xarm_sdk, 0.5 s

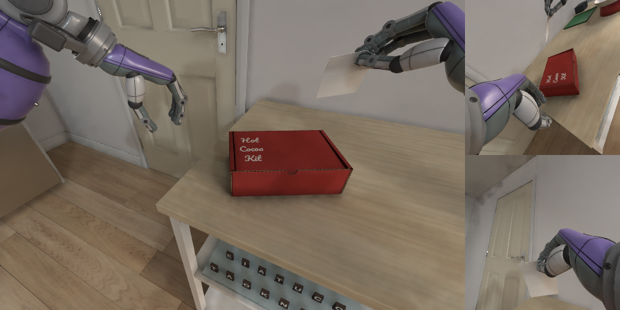R 598 -146 1038, 63 66 -42, 64 -13 76, 0, tips 15 42 123, 20 54 124, 4 52 124, -13 51 121. L 559 188 924, 2 -5 -100, -66 75 -5, 31, tips 15 -24 124, 21 -70 125, 4 -70 125, -13 -71 122. Base. Camera 230 12 1103, 80 11 -60, 13 -99 0
right.set_servo_cartesian([598.4, -145.9, 1038.5, 118.7, -30.1, 120.8])
right.set_gripper_position(0)
right.move_thumb(15.4, 42.3, 123.4)
right.move_index(20.3, 53.7, 124.1)
right.move_middle(4.1, 51.6, 124.2)
right.move_ring(-12.5, 51.3, 120.6)
left.set_servo_cartesian([559.3, 187.5, 923.8, -177.0, -1.1, -138.7])
left.set_gripper_position(276)
left.move_thumb(14.9, -23.6, 124.5)
left.move_index(20.7, -69.6, 125.0)
left.move_middle(4.1, -69.9, 125.3)
left.move_ring(-12.6, -70.9, 121.8)
base.move(0.0, 0.0, 0.0)

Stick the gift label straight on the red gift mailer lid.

right.set_servo_cartesian([623.9, -110.8, 982.4, 119.7, -37.7, 123.3])
right.set_gripper_position(3)
right.move_thumb(15.4, 48.3, 121.4)
right.move_index(20.7, 49.9, 122.7)
right.move_middle(4.1, 50.6, 124.2)
right.move_ring(-12.0, 51.8, 121.3)
left.set_servo_cartesian([623.7, 81.5, 910.9, -178.6, -1.7, -148.7])
left.set_gripper_position(270)
left.move_index(20.7, -69.2, 125.5)
base.move(0.0, 0.1, 0.0)
